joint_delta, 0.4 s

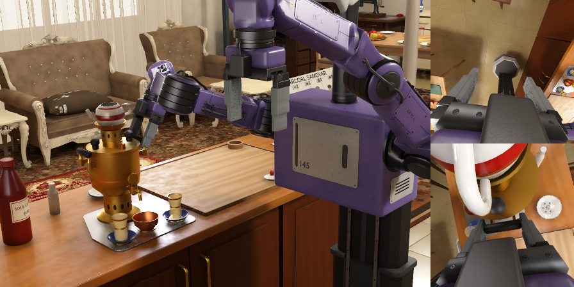R joints 111 4 -100 122 139 -128 -76, 258 -585 1152, 50 -3 -87, -6 -100 -1, 67. L joints 139 -3 20 23 58 -159 81, 560 170 1409, 0 0 -100, 0 -100 0, 94. Torso joints 825. Base. Camera 1324 869 1684, -66 -69 -29, -72 70 -3

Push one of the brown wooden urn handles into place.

R517507506489478515474497 L496498502491512485514500 B500500500
